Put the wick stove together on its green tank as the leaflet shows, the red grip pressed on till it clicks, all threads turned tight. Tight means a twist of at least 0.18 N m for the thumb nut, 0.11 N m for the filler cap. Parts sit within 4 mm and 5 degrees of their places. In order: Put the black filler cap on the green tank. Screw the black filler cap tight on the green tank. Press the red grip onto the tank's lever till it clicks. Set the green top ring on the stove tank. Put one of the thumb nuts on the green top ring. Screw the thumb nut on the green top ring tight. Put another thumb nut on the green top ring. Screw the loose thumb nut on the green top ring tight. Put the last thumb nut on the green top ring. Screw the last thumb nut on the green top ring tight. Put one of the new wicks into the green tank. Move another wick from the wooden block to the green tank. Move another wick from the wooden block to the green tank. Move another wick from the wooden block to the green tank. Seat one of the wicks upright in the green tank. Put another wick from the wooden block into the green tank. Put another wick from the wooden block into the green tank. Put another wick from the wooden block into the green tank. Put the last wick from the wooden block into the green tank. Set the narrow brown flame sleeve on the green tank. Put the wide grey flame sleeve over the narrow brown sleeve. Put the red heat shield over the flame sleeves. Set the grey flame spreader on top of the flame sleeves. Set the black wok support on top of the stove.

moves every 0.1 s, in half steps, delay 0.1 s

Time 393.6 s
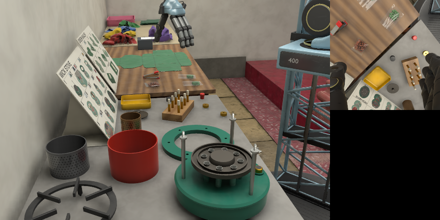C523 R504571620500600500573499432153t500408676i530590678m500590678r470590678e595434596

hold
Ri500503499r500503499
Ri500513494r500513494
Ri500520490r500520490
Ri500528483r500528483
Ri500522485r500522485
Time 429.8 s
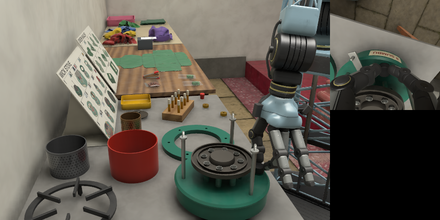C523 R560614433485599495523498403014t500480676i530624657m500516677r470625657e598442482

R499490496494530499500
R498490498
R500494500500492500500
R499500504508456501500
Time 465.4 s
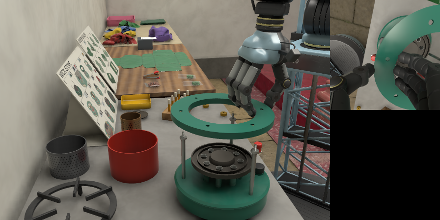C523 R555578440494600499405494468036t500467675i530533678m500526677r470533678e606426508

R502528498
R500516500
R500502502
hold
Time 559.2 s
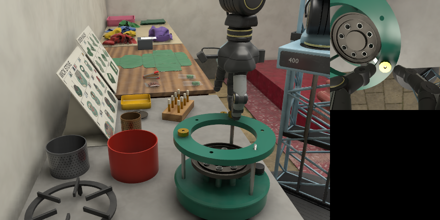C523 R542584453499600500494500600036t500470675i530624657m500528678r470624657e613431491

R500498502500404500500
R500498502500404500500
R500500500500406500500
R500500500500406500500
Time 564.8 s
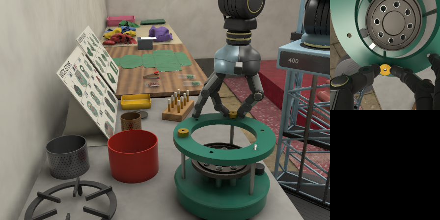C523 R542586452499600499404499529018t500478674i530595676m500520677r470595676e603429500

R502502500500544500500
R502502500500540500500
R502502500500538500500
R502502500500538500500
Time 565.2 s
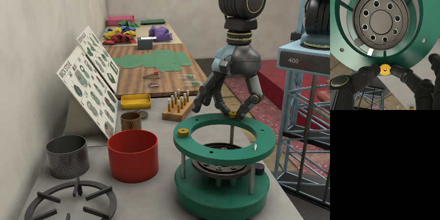C523 R542586452499600499419499559018t500479674i530595676m500520677r470595676e606430497

R502502500500538498500
R502502500500538498500
R502502500500538500500
R502502500500538500500
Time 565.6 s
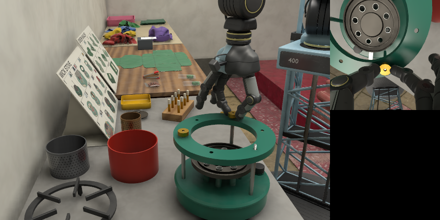C523 R542586452499600500438500578018t500479674i530595676m500520677r470595676e608430495

R502502500500538500500
R502502498502540498500
R502502500502540500500
R502504498500536500500
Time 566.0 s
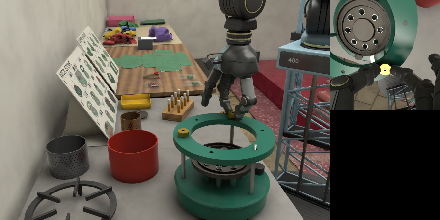C523 R542586452499600500459500591019t500479674i530595676m500520677r470595676e610431492

R502502500500526500500
R500500500500492500500
hold
hold
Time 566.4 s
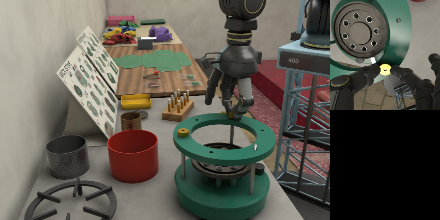C523 R542586452498600500468499595018t500479674i530595676m500520677r470595676e612431491

hold
hold
R500502500500514500500
R500502500500524500500
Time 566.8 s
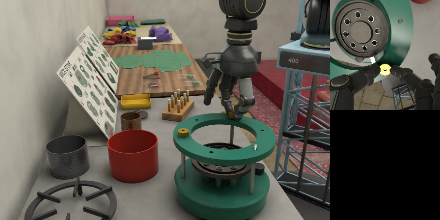C523 R542586452498600500468499595018t500479674i530595676m500520677r470595676e611431491

R500502500502520500500
hold
hold
hold
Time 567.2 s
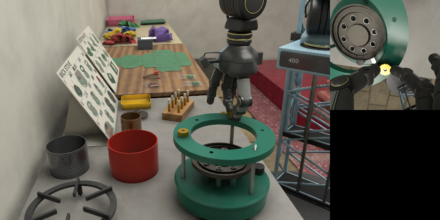C523 R542586452498600501479499598019t500479674i530595676m500520677r470595676e612432490

R500502500500496500500t500514495m500477491
R500502500500494500500t500501500m500499500
R500502500500496500500t500499500m500500501
Rm500500499
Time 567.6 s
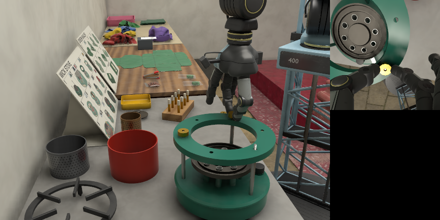C523 R542586452498600501476499597021t500478675i530595676m500522678r470595676e612431490

R500502502t500499499m500499499
Rt500499500m500500499
Rt500496500m500502500
Rm500503500
R500498500m500501500
R500484500t500494500i500510495m500504500r500510495
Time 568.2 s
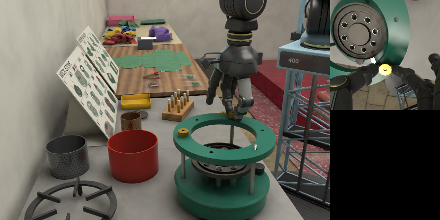C523 R542586452498600501476499597027t500474675i530595676m500524677r470595676e612431490

R498466502500498500500t500495501i500517491r500517491
R498452510500492500500i500521487m500504501r500519489
R501448520500484500500i500517487r500515490
R502462539500472500500i500510492r500511491
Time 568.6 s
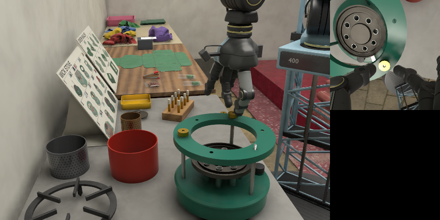C523 R542581453498600501473499596036t500469675i530612668m500528678r470610669e614429494

R504484555500460500500i500508493r500509492
R503512573498448502500i500507493r500507494
R505530586498440502500
R506538594500436502500i500503497
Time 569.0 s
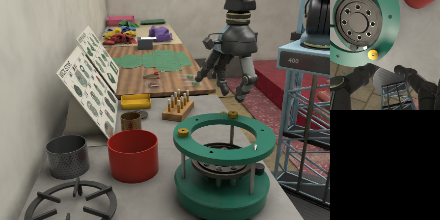C523 R542577464498600499448499586037t500469675i530619662m500529678r470622659e615424505

R506542594500436502500i500506495
R507540588498440502500
R507538584498444500500i500505496
R506536580500448500500i500503497
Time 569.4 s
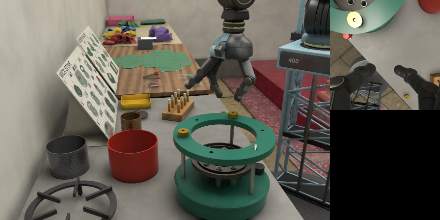C523 R544585482497600497416500555037t500469675i530622660m500529678r470624657e609423514

R507534576500450502500
R507532572500452502500
R506530570498454500500
R506530568498458500500
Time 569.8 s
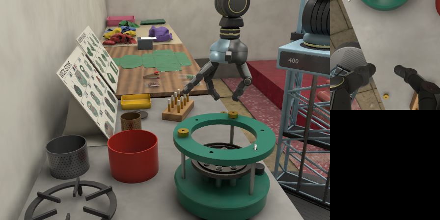C523 R545592498498600495402499521037t500469675i530624657m500529678r470624657e603423521

R506530568500458500500
R508528566500458500500
R508528564500458500500
R508528566498460500500
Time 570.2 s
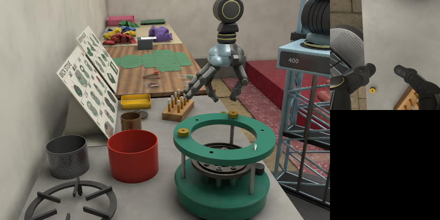C523 R547598512500600494401500489037t500469675i530625657m500529678r470624657e595424529

R508528566498460500500
R510530566498458500500
R510532568500456500500
R512532571500454500500
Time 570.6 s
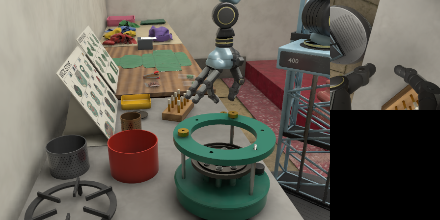C523 R548604525503600492408499461037t500469675i530625657m500529678r470624657e587427539

R513534575500452500500
R516536581500448498500
R516540583500446498500
R514546579500448500500
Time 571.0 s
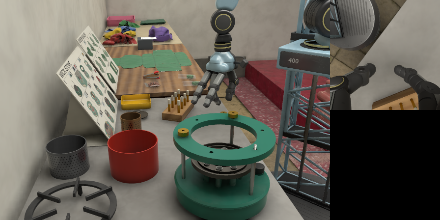C523 R551611541506600493427499431037t500469675i530625657m500529678r470624657e579431551

R514550567500456500500
R510550540500472498500
R506542515
R502526502502498500500
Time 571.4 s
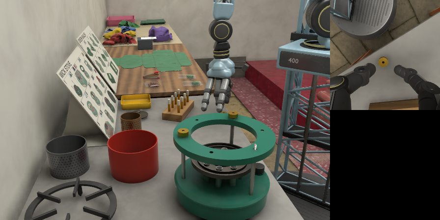C523 R554621554509599494452499412037t500469675i530625657m500529678r470624657e569438563

R502508500
hold
hold
R500500500
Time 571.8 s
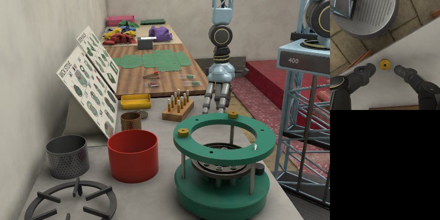C523 R554625554509599495453499412037t500469675i530625657m500529678r470624657e565441562

R500506500
R500510500
R498512498
R498510498
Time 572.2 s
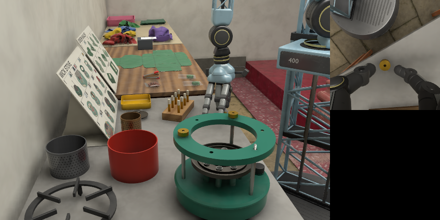C523 R554626554509599495453499412037t500469675i530625657m500529678r470624657e564442562

R500510498502500500500
R500512500
R500512500
R500512500
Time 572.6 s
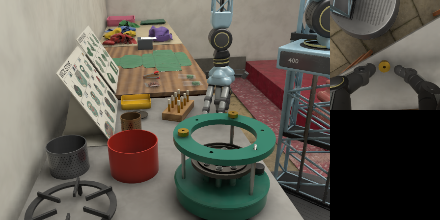C523 R554628554509600496453500412037t500469675i530625657m500529678r470624657e561444561

R500510500
R500510500
R500510500
R500512500t500502501m500497500
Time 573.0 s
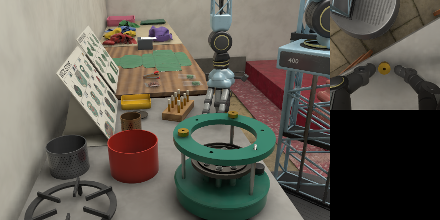C523 R554630554509600496453500412037t500469675i530625657m500529678r470624657e559446561

R500500500t500505500m500494500
Rt500509500m500490500
Rt500502500m500498500
Rt500503500i500495504m500496499r500495504
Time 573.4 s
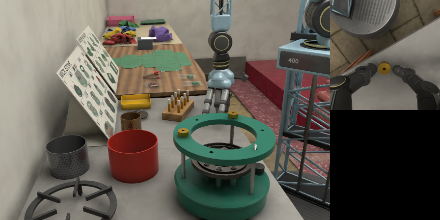C523 R554630554509600496453500412029t500473676i530625657m500524678r470624657e559446561

Rt500503500i500493506m500496499r500493506
Ri500493506r500493506
Rt500511496i500493505m500485494r500493505
Rt500522491i500492506m500469485r500494504
